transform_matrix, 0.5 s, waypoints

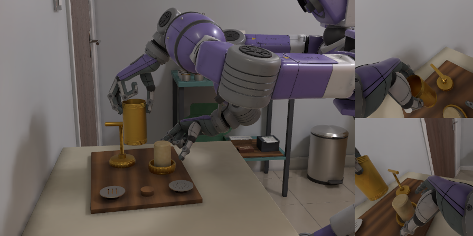R 529 103 62, 55 55 -63, 71 -71 0, 64, tips 15 -7 124, 15 100 125, 6 44 74, -10 40 67. L 608 171 192, 0 0 -100, -98 -18 0, 52, tips 15 -13 124, 24 -80 126, 6 -79 126, -10 -42 56. Camera 322 1101 438, 18 -95 -27, -98 -19 0
right matrix: 0.444 0.707 0.550 0.529 0.448 -0.707 0.547 0.103 0.776 0.003 -0.631 0.062; gripper: 0.064; thumb: 0.015 -0.007 0.124; index: 0.015 0.100 0.125; middle: 0.006 0.044 0.074; ring: -0.010 0.040 0.067
left matrix: 0.179 -0.984 0.003 0.608 -0.984 -0.179 0.002 0.171 -0.001 -0.004 -1.000 0.192; gripper: 0.052; thumb: 0.015 -0.013 0.124; index: 0.024 -0.080 0.126; middle: 0.006 -0.079 0.126; ring: -0.010 -0.042 0.056

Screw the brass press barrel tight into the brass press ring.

right matrix: 0.443 0.707 0.551 0.530 0.447 -0.707 0.548 0.102 0.777 0.004 -0.629 0.062; ring: -0.010 0.040 0.066
left matrix: 0.885 -0.466 -0.003 0.567 -0.466 -0.885 -0.006 0.138 0.000 0.007 -1.000 0.203; gripper: 0.037; thumb: 0.016 -0.037 0.120; index: 0.023 -0.068 0.124; middle: 0.006 -0.067 0.123; ring: -0.010 -0.043 0.056
